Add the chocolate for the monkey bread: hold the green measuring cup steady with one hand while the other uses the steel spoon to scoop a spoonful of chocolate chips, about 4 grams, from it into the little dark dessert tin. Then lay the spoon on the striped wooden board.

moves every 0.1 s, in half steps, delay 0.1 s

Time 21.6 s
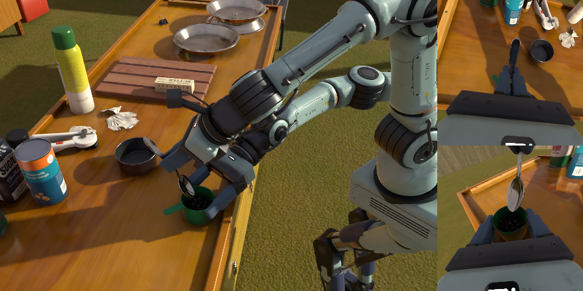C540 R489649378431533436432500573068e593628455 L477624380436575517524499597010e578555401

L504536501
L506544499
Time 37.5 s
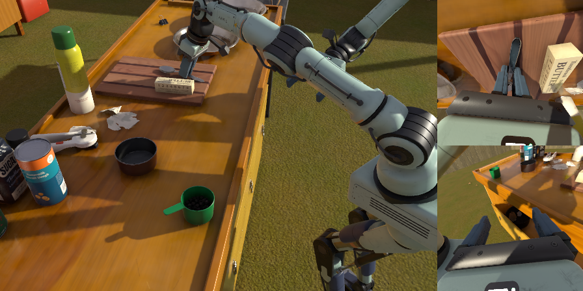C540 R559641471431532436432500573090e653568508 L476653515468594513450495413022e541599448

hold
hold
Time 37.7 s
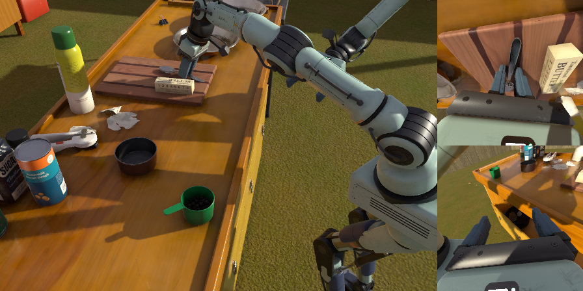C540 R559641471431532436432500573090e653568508 L476653515468594513450495413022e541599448

hold
L502496500
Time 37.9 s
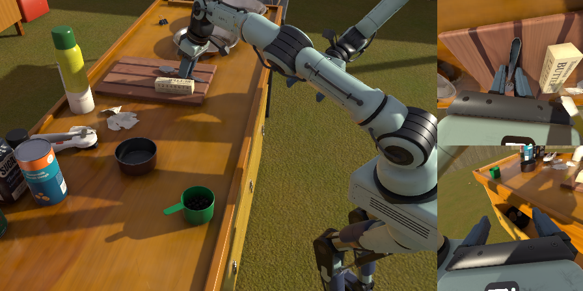C540 R559641471431532436432500573090e653568508 L476652515468594513450495413022e541599448

L504486497
L509472495500500500507
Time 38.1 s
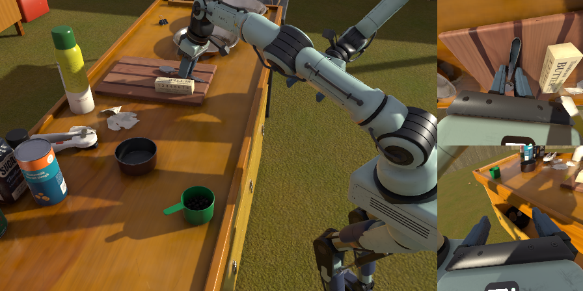C540 R559641471431532436432500573090e653568508 L476652514468594513450495413022e541599448

L517448493
L525426490500500500513
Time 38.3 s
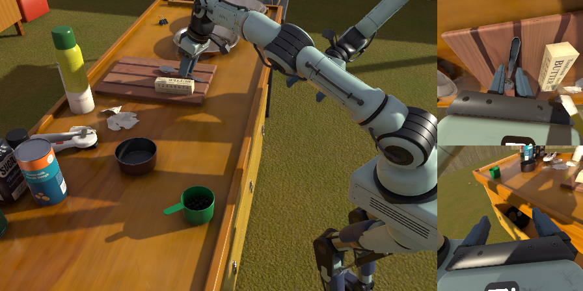C540 R559641471431532436432500573090e653568508 L477648514468594513450495413037e542597447

L531412487
L532408487500500500503
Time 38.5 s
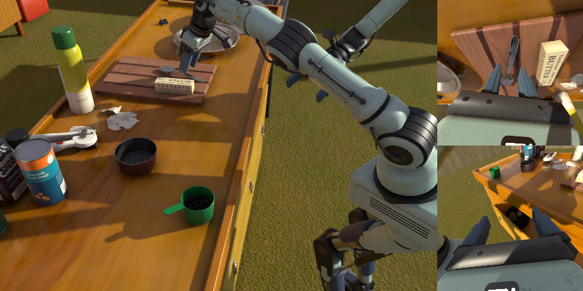C540 R559641471431532436432500573090e653568508 L480641513468594513450495413040e543593446

L527424488
L521442491
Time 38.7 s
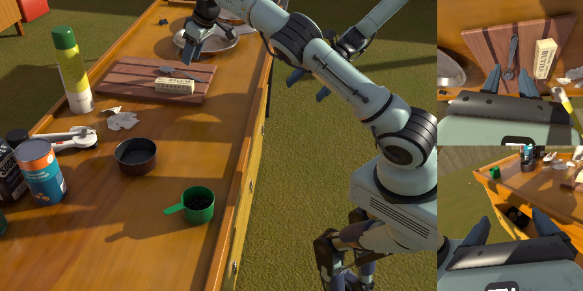C540 R560641471431532436432500573090e653568508 L482634512468594513450495413040e545589444

hold
L506484499
